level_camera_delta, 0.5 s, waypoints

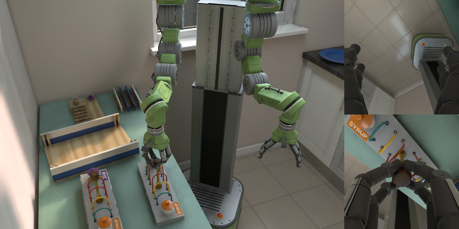R -67 818 910, 0 100 -1, -90 1 43, 0, tips 20 -7 145, 18 9 145, -18 11 145, -18 -8 145. L 423 847 969, 0 100 0, -93 0 36, 126, tips 18 74 147, 18 -74 147, -18 -74 147, -18 74 147. Base. Camera 974, -1 55 84, 100 1 0

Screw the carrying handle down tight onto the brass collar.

R500500500500501500509t499491500i500507500m500505499r500493500 L500500500500500500500 B500500500
